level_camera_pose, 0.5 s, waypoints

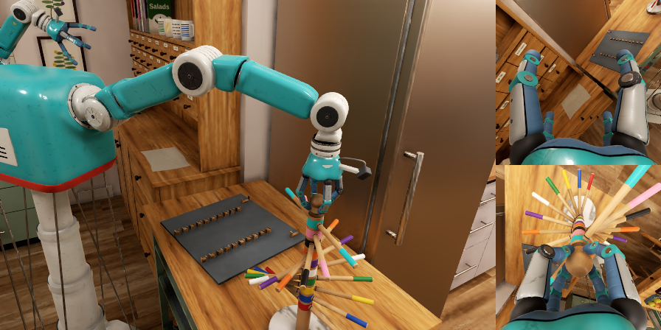R 167 387 657, 0 100 2, -99 1 -13, 24, tips 0 -17 123, 18 0 123, 0 21 122, -19 0 123. L -618 124 1354, 83 55 11, 22 -14 -97, 126, tips 0 73 123, 73 0 123, 0 -73 123, -73 0 123. Base. Camera 1628, 1 41 91, 100 -2 0
R542597414500600502401501487024t500500500i500500500m500500500r500500500 L346531589583555511522486403126t500500500i500500500m500500500r500500500 B500500500

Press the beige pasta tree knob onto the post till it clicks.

R542599414500600502401501487009t500523484i467501475m500467476r533501475 L346531588
